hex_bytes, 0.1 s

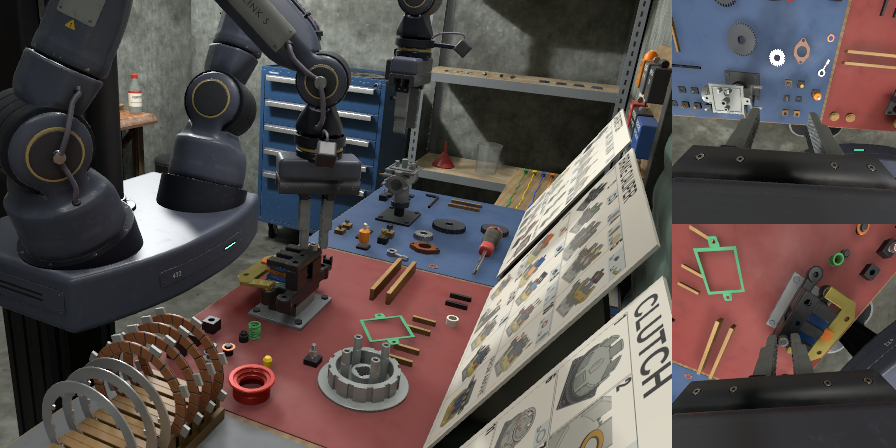R -9 307 773, 0 100 -1, -98 0 -20, 17. L 144 187 1081, 0 100 0, -40 0 -92, 60. Base. Camera 411, 3 34 94, 100 -8 0

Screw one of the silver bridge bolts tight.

8067FD80B7FF800516D91800800800800800800749800800800
